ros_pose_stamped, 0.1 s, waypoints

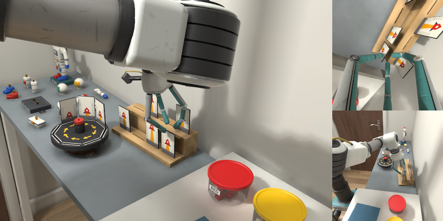R 640 -88 119, 33 0 -94, 94 -1 33, 25, tips 0 -19 199, 16 10 200, -16 10 200. Base. Camera 28 -644 583, 65 61 -45, 69 -72 4
pose: {position: {x: 0.6405, y: -0.0884, z: 0.1193}, orientation: {x: 0.702, y: 0.693, z: 0.118, w: 0.117}}
gripper: {position: 0.0252}
thumb: {thumb_x: 0.0000, thumb_y: -0.0191, thumb_z: 0.1992}
index: {index_x: 0.0164, index_y: 0.0097, index_z: 0.1997}
middle: {middle_x: -0.0163, middle_y: 0.0096, middle_z: 0.1999}
base: {forward: 0.0000, left: 0.0000, turn_left: 0.000}

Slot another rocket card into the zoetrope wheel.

pose: {position: {x: 0.6405, y: -0.0884, z: 0.0933}, orientation: {x: 0.702, y: 0.693, z: 0.118, w: 0.117}}
gripper: {position: 0.0095}
thumb: {thumb_x: 0.0000, thumb_y: -0.0124, thumb_z: 0.2002}
index: {index_x: 0.0080, index_y: 0.0047, index_z: 0.1997}
middle: {middle_x: -0.0080, middle_y: 0.0046, middle_z: 0.1999}
base: {forward: 0.0008, left: 0.0000, turn_left: -0.001}
